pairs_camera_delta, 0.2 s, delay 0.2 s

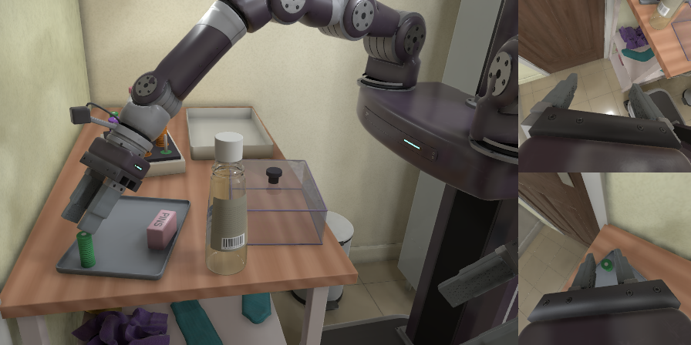R -270 70 639, -47 86 -18, -77 -31 55, 35. L 207 151 428, -72 58 39, 26 -31 92, 94. Camera 440, 5 -90 -43

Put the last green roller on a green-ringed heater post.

R: position x=-2 y=+25 z=+12 rotation rx=+0.0 ry=-0.3 rz=-0.2 | L: position x=+0 y=+0 z=+0 rotation rx=-0.1 ry=+0.0 rz=+0.0
